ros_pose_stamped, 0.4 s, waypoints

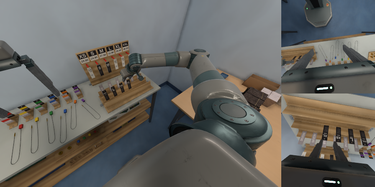R 646 -301 135, 55 0 -84, 1 100 0, 46. L 472 130 373, 0 0 -100, 0 100 0, 128. Base. Camera 118 -48 619, 53 -39 -75, -60 -80 0
right_pose: {position: {x: 0.6459, y: -0.3012, z: 0.1353}, orientation: {x: 0.004, y: 0.958, z: 0.000, w: 0.286}}
right_gripper: {position: 0.0460}
left_pose: {position: {x: 0.4724, y: 0.1302, z: 0.3729}, orientation: {x: 0.000, y: -1.000, z: 0.000, w: 0.001}}
left_gripper: {position: 0.1280}
base: {forward: 0.0000, left: 0.0000, turn_left: 0.000}

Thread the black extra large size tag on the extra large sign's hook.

right_pose: {position: {x: 0.6257, y: -0.3213, z: 0.1282}, orientation: {x: 0.004, y: 0.963, z: -0.002, w: 0.268}}
left_pose: {position: {x: 0.4726, y: 0.1303, z: 0.3728}, orientation: {x: 0.000, y: -1.000, z: 0.000, w: 0.001}}
base: {forward: -0.0001, left: 0.0000, turn_left: 0.000}
